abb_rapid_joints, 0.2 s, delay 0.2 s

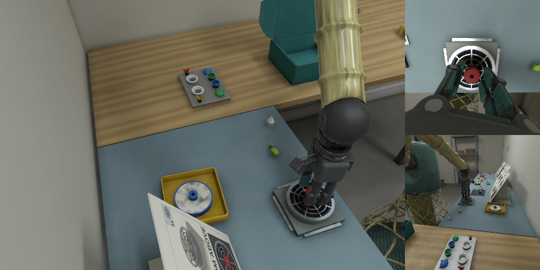R joints 117 22 53 123 -80 -56 -92, 558 9 76, 0 -1 -100, 2 -100 1, 40. Torso joints 617. Camera 806 409 696, 2 -69 -73, -100 0 -3
MoveAbsJ [117.5,21.9,53.1,122.7,-79.7,-56.0,-91.8], vmax, fine, tool0;
g_MoveTo 40.4;
Set_torso [617.3];

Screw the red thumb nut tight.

MoveAbsJ [118.9,21.0,51.5,122.8,-78.6,-54.0,-71.3], vmax, fine, tool0;
g_MoveTo 15.5;
